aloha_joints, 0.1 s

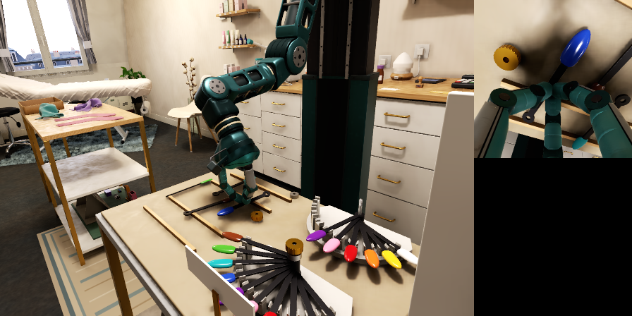R joints 9 16 68 41 -83 98, 459 18 41, -9 3 -100, -32 -95 0, 0, tips 0 -9 152, 6 3 152, -6 4 152. Torso joints 818. Base. Camera 942 424 377, -71 -61 -35, -63 77 -6
[0.148, 0.271, 1.195, 0.710, -1.451, 1.703, 0.00, 0.000, -0.009, 0.152, 0.006, 0.003, 0.152, -0.006, 0.004, 0.152, 0.818, 0.000, 0.000, 0.000]

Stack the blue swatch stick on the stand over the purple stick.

[0.151, 0.264, 1.239, 0.707, -1.480, 1.725, 0.00, 0.000, 0.000, 0.147, -0.006, -0.003, 0.145, 0.004, -0.002, 0.145, 0.818, 0.000, 0.000, 0.000]
